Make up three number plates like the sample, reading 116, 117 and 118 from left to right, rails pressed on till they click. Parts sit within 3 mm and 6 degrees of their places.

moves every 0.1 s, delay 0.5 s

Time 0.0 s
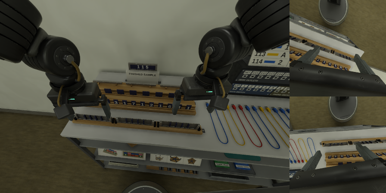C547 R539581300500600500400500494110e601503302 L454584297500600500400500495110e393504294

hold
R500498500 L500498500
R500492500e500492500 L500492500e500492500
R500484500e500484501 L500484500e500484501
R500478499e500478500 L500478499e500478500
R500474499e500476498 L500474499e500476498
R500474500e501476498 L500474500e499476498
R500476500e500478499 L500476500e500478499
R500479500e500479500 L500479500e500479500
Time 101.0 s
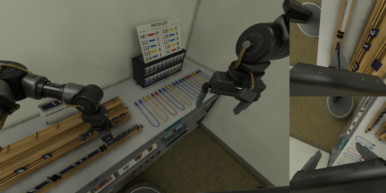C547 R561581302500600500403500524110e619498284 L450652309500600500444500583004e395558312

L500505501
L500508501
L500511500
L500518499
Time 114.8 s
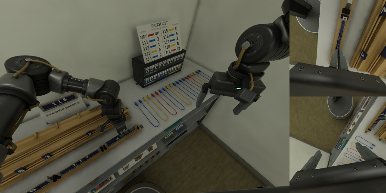C547 R561581302500600500403500524110e619499284 L465655319500600500444500583004e411559318

hold
hold
L500500500
L500500500500500500518
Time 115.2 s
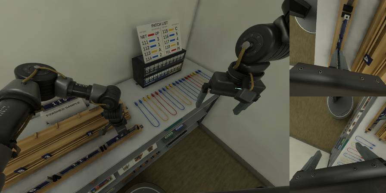C547 R561581302500600500403500524110e619498284 L465663319500600500444500583004e412565318

hold
hold
hold
L500499500
L499492500
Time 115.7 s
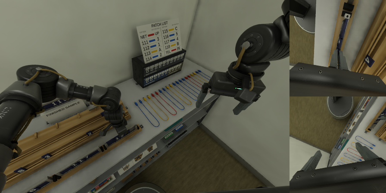C547 R561581302500600500403500524110e619498284 L465664319500600500444500583004e412565318

L496485498
L482483492e480484496
L466485487e467484491
L454491483
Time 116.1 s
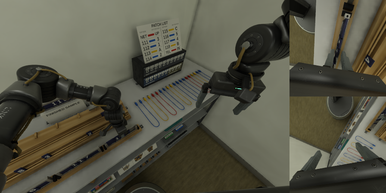C547 R561581302500600500403500524110e619499284 L465664319500600500444500583022e412565318

L450497481
L449500480
L450500480
L450500480e452495469
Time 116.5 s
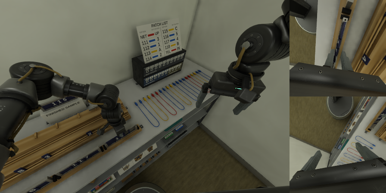C547 R560581302500600500403500524110e619498284 L459658317500600500444500583022e404559316

L450500480
L450500480
L449501480
L449500481
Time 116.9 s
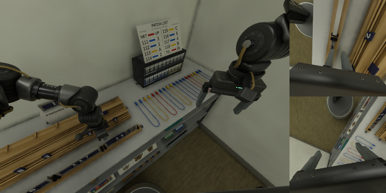C547 R561581302500600500403500524110e620498284 L439656310500600500444500583022e383558306

L449500480
L450499480
L450500480
L450500480
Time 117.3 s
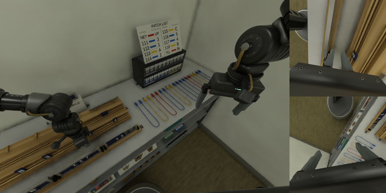C547 R561582302500600500403500524110e619499284 L417657301500600500444500583022e362558289

L450500481
L450500481
L449500481
L449500480
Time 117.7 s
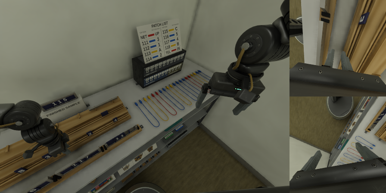C547 R561582302500600500403500524110e620499284 L395657293500600500444500583022e347557265

L450500481
L454501482
L461503484
L472505489
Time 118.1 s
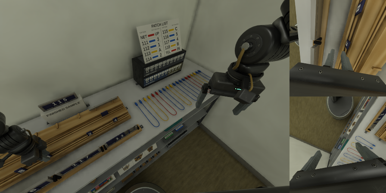C547 R561582302500600500403500524110e620499284 L373657285500600500444500583022e340558241

L484506495
L493505498
hold
L501501500
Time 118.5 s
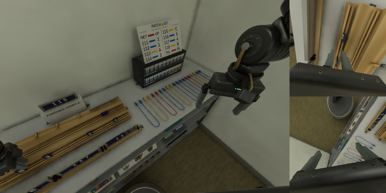C547 R561582302500600500403500524110e620499284 L353658277500600500444500583022e339559225

hold
L500500500
hold
hold
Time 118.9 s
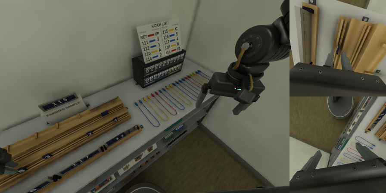C547 R561582302500600500403500524110e620499284 L346660275500600500444500583022e339559223

L500504500
L500508500
L499509500
L499508500
L500505499
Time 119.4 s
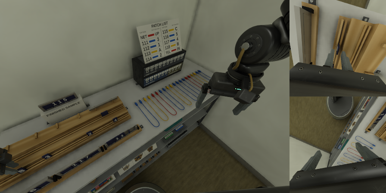C547 R561582302500600500403500524110e620499284 L346660275500600500444500583022e339559224

hold
hold
L500500500500500500478
hold
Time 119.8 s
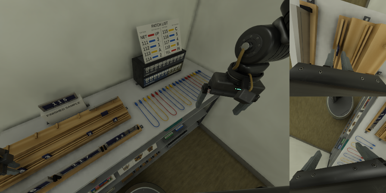C547 R561582302500600500403500524110e619499284 L346663275500600500444500583022e339559225

hold
hold
hold
hold
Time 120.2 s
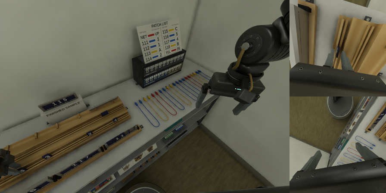C547 R561582302500600500403500524110e620499284 L346664275500600500444500583022e339559225

hold
hold
L500492500
L502482501
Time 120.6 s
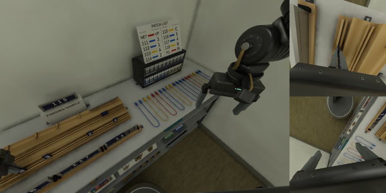C547 R561582302500600500403500524110e620499284 L346664275500600500444500583004e339559226

L509472503e500500491
L518467506e501500495
L532476512
L544488518
L550497521
L552499522
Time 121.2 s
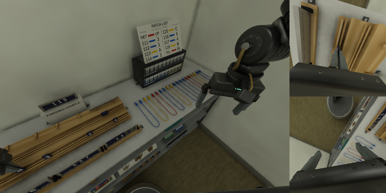C547 R561582302500600500403500524110e620499284 L348657275500600500444500583004e339559223

L551500521e506495551
L552500520e510494556
L552499520e515496558
L552499520e519498559
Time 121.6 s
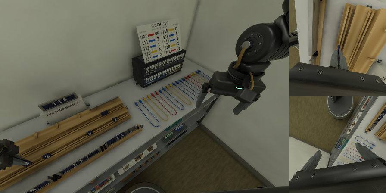C547 R561581302500600500403500524110e619498284 L364650282499600500444500583004e339558233

L552500521e526499560
L551500521e530499558
L551500520e535500556
L551500520e539500553
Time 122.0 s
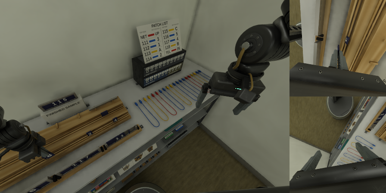C547 R561581302500600500403500524110e620498284 L387650291499600500444500583004e344556257

L551500521e542500550
L551499521e544500545
L551500520e546501540
L551500520e547501535
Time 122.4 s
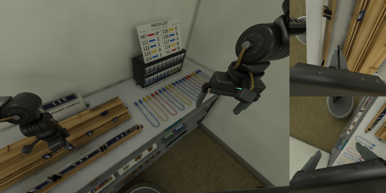C547 R561581302500600500403500524110e619498284 L409650299499600500444500583004e357555282

L551500520e548501531
L550500520e549501528
L551500521
L550500520
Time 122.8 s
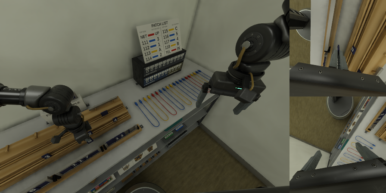C547 R561581302500600500403500524110e619498284 L431650308500600500444500583004e377555302

L547501519
L541502517
L528504511
L515506505
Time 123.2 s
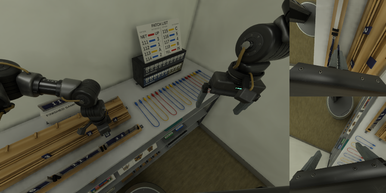C547 R561581302500600500403500524110e619498284 L453650317499600499444500583004e398556314

L505506502
L500503501
hold
hold
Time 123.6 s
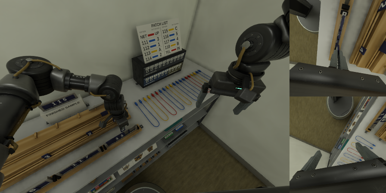C547 R560581302500600500403500524110e619498284 L470651323499600499444500583004e415558319

hold
L500502499
L500505499
L499508499
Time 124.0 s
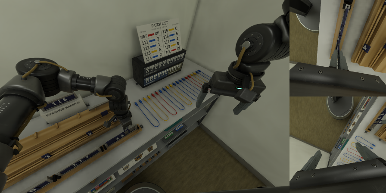C547 R561581302500600500403500524110e620498284 L472653324500600500444500583004e417559319

L499512499
L500518500e503509500
L500521500
L500518500
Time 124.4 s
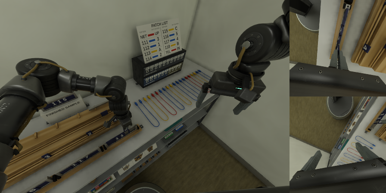C547 R561581302500600500403500524110e619498284 L471654324500600500444500583004e417560319

L500512500
L500505500
hold
hold
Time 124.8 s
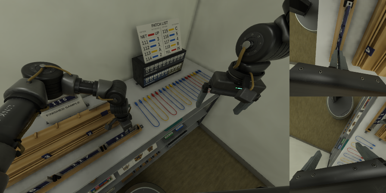C547 R561581302500600500403500524110e620498284 L472660324500600500444500583004e418564319

hold
L500500500500500500518
hold
hold
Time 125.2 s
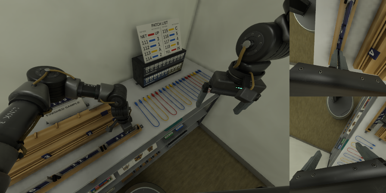C547 R561581302500600500403500524110e620498284 L471664324500600500444500583004e418567319

hold
L500499500
L500492500
L499484501
L492476506
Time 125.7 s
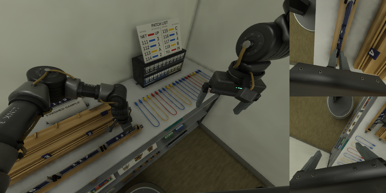C547 R561581302500600500403500524110e619498284 L471664324500600500444500583022e418567319

L483473513
L472481522
L463492529
L458498533
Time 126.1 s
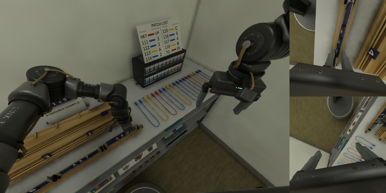C547 R561581302500600500403500524110e619498284 L471661324500600500444500583022e417564319

L457500533e477494494
L459500532e482493495
L459500533
L462501531
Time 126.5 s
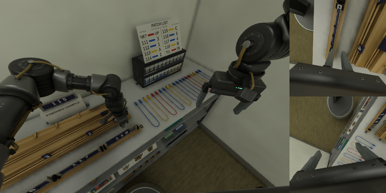C547 R560581302500600500403500524110e619498284 L463653331500600500444500583022e408558317

L467503526
L477505518
L487506510
L495505504
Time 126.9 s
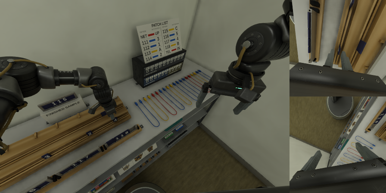C547 R561581302500600500403500524110e620498284 L445653345500600499444500583022e400556314

hold
hold
L500500500
hold
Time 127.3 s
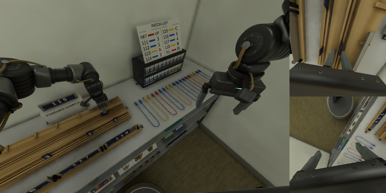C547 R561581302500600500403500524110e620498284 L433654355500600499444501583022e398557314

hold
L500504500
L500508499
L500510499
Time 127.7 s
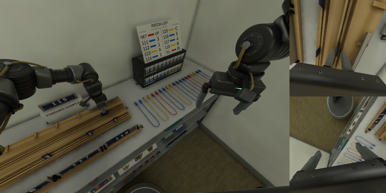C547 R561581302500600500403500524110e619498284 L432655356500600500444500583022e398558314

L500509500
hold
L500502500
L500500500500500500478
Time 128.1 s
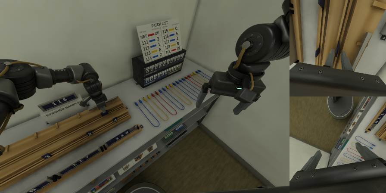C547 R561581302500600500403500524110e620498284 L432657356500600500444500583022e398559314

hold
hold
hold
hold
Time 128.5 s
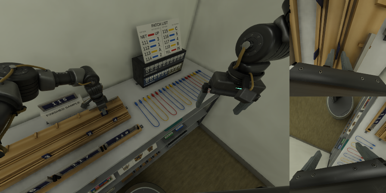C547 R561581302500600500403500524110e620498284 L432660356500600500444500583022e399560314

hold
L500491499
L502483498
L512476494
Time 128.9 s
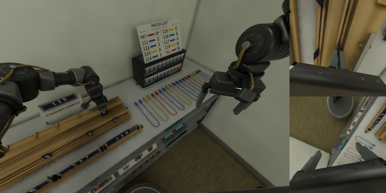C547 R561581302500600500403500524110e619498284 L432660356500600500444500583004e399561314

L524474487e504482502
L537483480e511487505
L545494476
L549500474
L549502474
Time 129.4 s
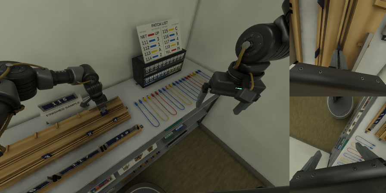C547 R561581302500600500403500524110e620498284 L433655355500600500444500583004e398557314

L549502474
L548502474e533504508
L546502475e535502507
L540503478
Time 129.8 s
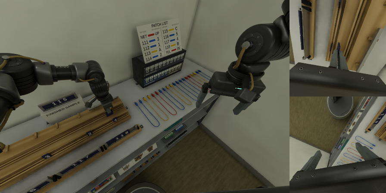C547 R561581302500600500403500524110e619499284 L449649347500600500444500583004e405554316

L528505485
L514507492
L505507497
hold
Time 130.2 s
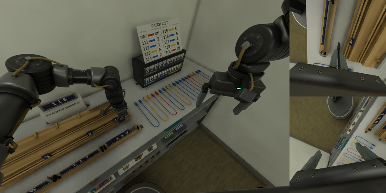C547 R561581302500600500403500524110e620499284 L470650335500600500444500583004e419556319

hold
hold
hold
L501502500
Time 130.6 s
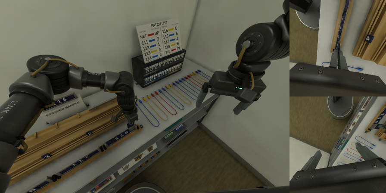C547 R560581302500600500403500524110e619498284 L479652330500600500444500583004e425559320

L500505500
L500508500
L500511500
L500517499
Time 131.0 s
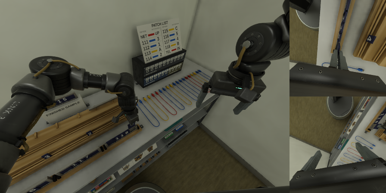C547 R561581302500600500403500524110e619498284 L480652330500600500444500583004e426559320

L500522499
L500518500
L500512500
hold
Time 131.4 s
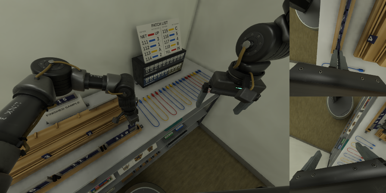C547 R561581302500600500403500524110e620498284 L480655330500600500444500583004e426561320

L500502499
L500500500
hold
L500500500500500500518
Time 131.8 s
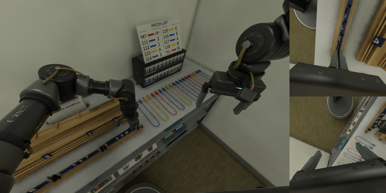C547 R561581302500600500403500524110e619498284 L480663330500600500444500583004e427567320

hold
hold
hold
L500498500500500500510
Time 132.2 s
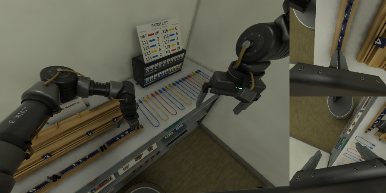C547 R561581302500600500403500524110e619498284 L480664330500600500444500583004e427567320

L500492500
L498486501
L491479507
L483476514
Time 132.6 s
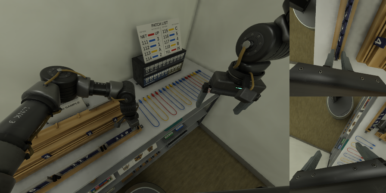C547 R561581302500600500403500524110e619498284 L480664329500600500444500583022e427567320

L472483523
L465493530e478489497
L461498533e479490496
L461499534
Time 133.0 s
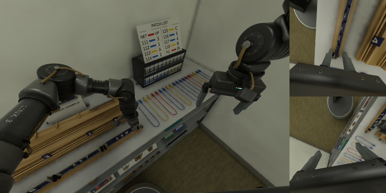C547 R561581302500600500403500524110e619498284 L478658331500600500444500583032e425563320

L460500533
L461500533
L460500533
L461500533
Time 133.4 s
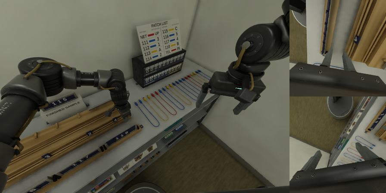C547 R561582302500600500403500524110e620499284 L465654343500600500444500583032e416558319

L461500533
L462500532
L465501530
L471503526
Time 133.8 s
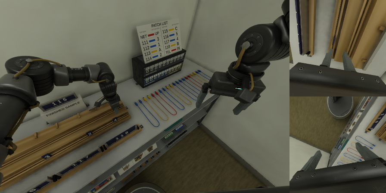C547 R561581302500600500403500524110e619498284 L448654357500600499444500583032e410558318

L480506517
L489506510
L495505504
L499503501
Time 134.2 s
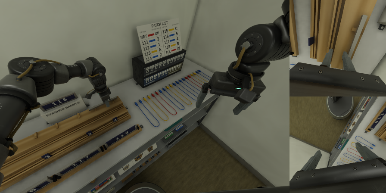C547 R561581302500600500403500524110e620498284 L432654371500600499444501583032e413559318

hold
L500500500
hold
hold
